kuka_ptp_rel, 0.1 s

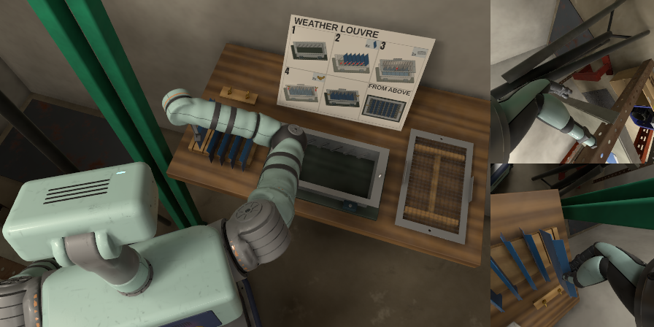R joints 55 43 -44 110 86 -126 26, 496 -197 1007, 24 -68 -69, 46 70 -54, 0, tips 13 34 104, 18 42 105, 4 44 104. L joints 32 17 -64 78 64 -152 108, 342 207 738, -46 74 -49, -87 -27 40, 81, tips 13 10 103, 18 -89 104, 3 -90 105. Torso joints 304. Base. Camera -167 -179 1968, 44 -9 -89, -28 -96 -5

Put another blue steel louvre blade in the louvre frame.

R: PTP_REL {A1 -4.63, A2 3.41, A3 4.42, A4 4.48, A5 -0.45, A6 2.37, A7 -2.21}
R: GRIP(0.3)
L: PTP_REL {A1 -0.02, A2 0.01, A3 0.04, A4 0.06, A5 0.03, A6 -0.08, A7 0.04}
